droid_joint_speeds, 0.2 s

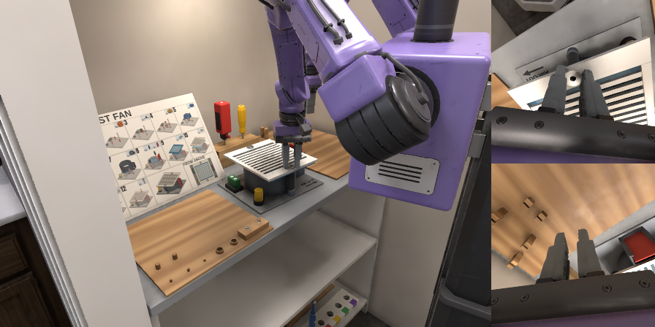R joints 151 -9 -25 117 42 -50 -74, 431 -361 174, 1 0 -100, -73 69 -1, 16. L joints 141 -14 46 109 -21 -44 30, 348 -54 111, 0 0 -100, 80 60 0, 21. Torso joints 803. Base. Camera -16 702 522, 51 -74 -44, -84 -55 -5

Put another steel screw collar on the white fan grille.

[0.00, 0.00, 0.00, 0.00, 0.00, 0.00, 0.00, 0.83, -0.01, 0.00, -0.01, -0.01, 0.00, 0.00, 0.00, 0.61, 0.000, 0.000, 0.000, 0.00]
